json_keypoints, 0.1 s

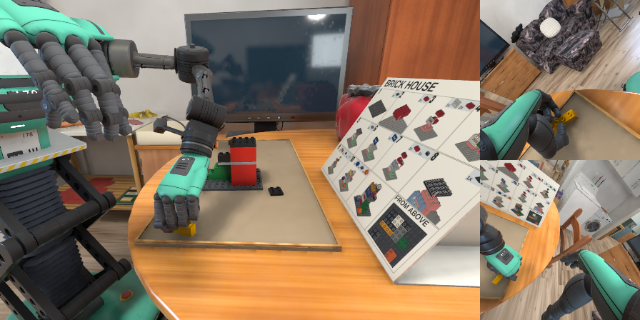R 498 -117 239, 0 0 -100, 100 -1 0, 96, tips 15 -12 123, 21 106 124, 4 107 126, -13 107 122, -28 104 102. L 510 4 20, 0 1 -100, -5 100 1, 4, tips 18 -32 106, 18 -59 108, 6 -43 74, -10 -40 66, -22 -39 59. Base. Camera 778 -288 287, -40 85 -34, 91 42 -3
{"right": {"points": [498.7, -117.4, 359.0, 440.4, -116.7, 239.1, 556.4, -117.4, 238.8], "thumb": [15.0, -12.1, 123.1], "index": [21.1, 105.7, 124.2], "middle": [3.9, 106.8, 125.6], "ring": [-12.5, 106.7, 121.6], "little": [-28.1, 104.4, 102.2]}, "left": {"points": [510.2, 3.5, 139.9, 509.6, 16.0, 19.9, 510.8, -7.7, 19.8], "thumb": [17.5, -32.5, 106.3], "index": [18.2, -59.2, 107.6], "middle": [6.5, -43.3, 73.9], "ring": [-9.7, -40.3, 65.8], "little": [-21.5, -39.0, 59.4]}, "base": [0.0, 0.0, 0.000]}

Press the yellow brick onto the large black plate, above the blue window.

{"right": {"points": [498.8, -117.4, 358.9, 440.4, -116.7, 239.1, 556.4, -117.4, 238.8], "thumb": [14.9, -12.0, 123.1], "middle": [3.9, 106.7, 125.6], "ring": [-12.6, 106.7, 121.6]}, "left": {"points": [510.2, 3.5, 139.7, 509.7, 14.1, 19.7, 510.7, -5.9, 19.6], "thumb": [19.1, -44.7, 99.8], "index": [20.8, -45.8, 100.7], "middle": [6.5, -43.3, 71.4], "ring": [-9.7, -40.3, 63.4], "little": [-20.6, -39.0, 57.5]}}
